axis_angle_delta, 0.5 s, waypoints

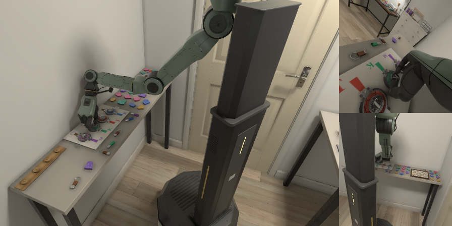R 416 487 24, -1 4 -100, -74 68 4, 13, tips 22 33 129, 23 77 131, 8 54 76, -13 52 67. Base. Camera -522 680 787, 64 -48 -60, -58 -81 3

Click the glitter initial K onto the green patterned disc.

position: 0.0 0.0 -0.8; gripper: 0.0; thumb: 0.1 1.3 -0.6; index: 0.3 -1.5 -0.7; middle: 0.0 0.0 0.2; ring: 0.0 -0.1 0.1
